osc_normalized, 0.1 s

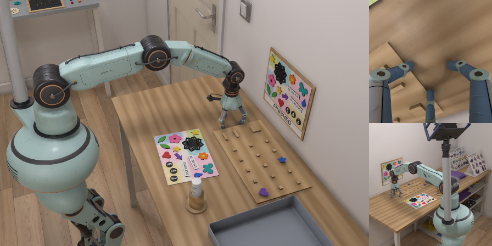R 630 -243 814, 1 0 -100, 98 21 1, 77, tips 0 -46 146, 40 23 146, -41 23 146. Base. Camera -369 -1191 1968, 47 60 -65, 78 -62 -1

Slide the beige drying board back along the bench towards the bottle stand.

[-0.002, -0.001, 0.040, 0.000, 0.000, 0.000, -0.08, 0.000, 0.000, 0.000, 0.000, 0.000, 0.000, 0.000, 0.000, 0.006, 0.000, 0.000, 0.000]
